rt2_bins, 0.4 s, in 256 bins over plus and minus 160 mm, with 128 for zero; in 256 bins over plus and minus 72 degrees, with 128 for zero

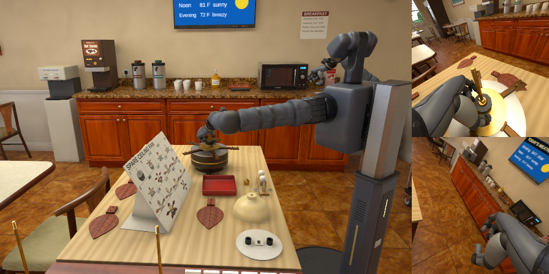R 520 -369 1175, 17 0 -98, 98 0 17, 16, tips 18 25 107, 17 69 108, 7 44 74, -10 40 66, -22 39 60. L 606 360 914, 19 -41 -89, -90 -43 0, 34, tips 15 -13 125, 14 -80 126, 7 -44 74, -10 -40 65, -22 -39 58. Base. Camera -645 1157 1437, 81 -50 -32, -53 -85 -1

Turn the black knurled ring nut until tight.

0 128 128 128 128 128 128 211 128 128 128 128 128 128 128 128 128 128 128 128 128 128 128 127 127 128 128 128 192 165 128 128 128 128 128 128 128 128 128 128 128 128 128 128 128 128 128 128
